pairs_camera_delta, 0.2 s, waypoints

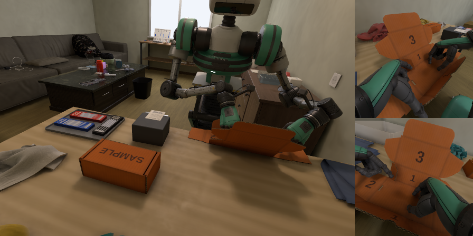R 252 85 729, 34 88 33, -25 43 -87, 18, tips 15 24 125, 14 70 125, 6 44 74, -10 40 66, -21 39 60. L 374 87 705, -53 52 67, 61 -31 73, 92, tips 13 33 112, 15 -104 124, 6 -44 74, -10 -40 66, -21 -39 60. Base. Camera 412, 8 -88 -46

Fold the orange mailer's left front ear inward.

R: position x=-1 y=+12 z=+7 rotation rx=+0.8 ry=-0.2 rz=+0.3 grip=-1 thumb thumb_x=-2 thumb_y=+0 thumb_z=+0 index index_x=+0 index_y=-1 index_z=+0 middle middle_x=+0 middle_y=+0 middle_z=+0 ring ring_x=+0 ring_y=+0 ring_z=+0 little little_x=+0 little_y=+0 little_z=+0 | L: position x=+19 y=+1 z=+7 rotation rx=+0.6 ry=-3.7 rz=-1.5 grip=-11 thumb thumb_x=+1 thumb_y=-7 thumb_z=+5 index index_x=+0 index_y=+0 index_z=+0 middle middle_x=+0 middle_y=+0 middle_z=+1 ring ring_x=+0 ring_y=+0 ring_z=+0 little little_x=+0 little_y=+0 little_z=+0 | base forward=+0 left=+0 turn_left=-0.1
